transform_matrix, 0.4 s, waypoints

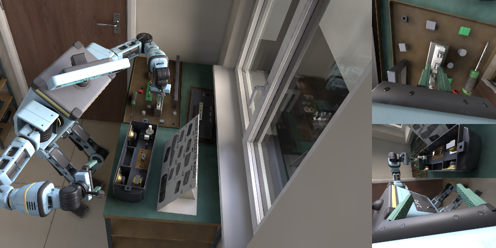R 394 -327 232, -5 85 -52, 37 -47 -80, 108. L 396 346 87, -1 0 -100, -95 -31 1, 18. Base. Camera 877 -946 1461, -15 65 -75, 92 36 13
right matrix: 0.928 0.369 -0.049 0.394 0.231 -0.470 0.852 -0.327 0.291 -0.802 -0.521 0.232; gripper: 0.108
left matrix: 0.308 -0.951 -0.007 0.396 -0.951 -0.308 0.001 0.346 -0.003 0.006 -1.000 0.087; gripper: 0.018
base: 0.000 0.000 0.000

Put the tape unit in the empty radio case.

left matrix: 0.308 -0.951 -0.006 0.397 -0.951 -0.308 0.001 0.333 -0.003 0.005 -1.000 0.162; gripper: 0.009
